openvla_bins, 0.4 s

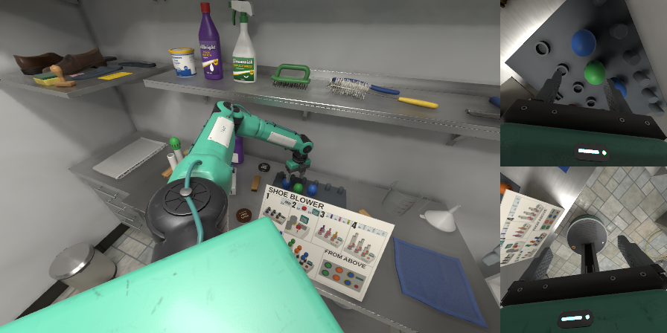R 420 183 243, 0 76 65, 42 58 -69, 110. L 231 60 912, -1 76 65, 93 -23 28, 71. Base. Head 65 40. Camera 755, 0 -76 -65

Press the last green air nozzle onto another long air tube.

128 128 128 128 128 128 255 148 134 134 127 125 125 165 128 128 128 128 128
